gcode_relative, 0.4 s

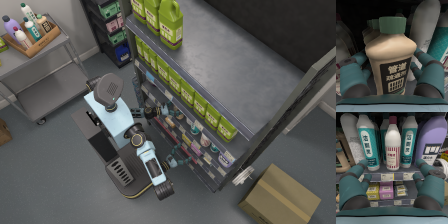R 288 -356 106, 100 -4 0, -4 -100 0, 98, tips 18 -57 131, 19 57 131, -19 57 131, -19 -57 131. L 473 -83 136, 91 -42 -1, -42 -91 0, 80, tips 18 48 131, 19 -47 131, -19 -48 131, -19 48 131. Base. Camera -96 -738 1655, 28 39 -88, 78 -63 -3

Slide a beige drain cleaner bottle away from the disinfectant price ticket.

T1 G91 G1 X-0.3 Y0.2 Z0.2 A0.0 B0.0 C0.0 S97.9
T2 G91 G1 X-0.4 Y0.2 Z0.2 A0.0 B0.0 C0.0 S98.5
T2 M100 (thumb) 0.1 19.3 -0.1
T2 M100 (index) 0.0 -23.1 -0.4
T2 M100 (middle) 0.0 -23.0 -0.3
T2 M100 (ring) 0.0 22.3 -0.2
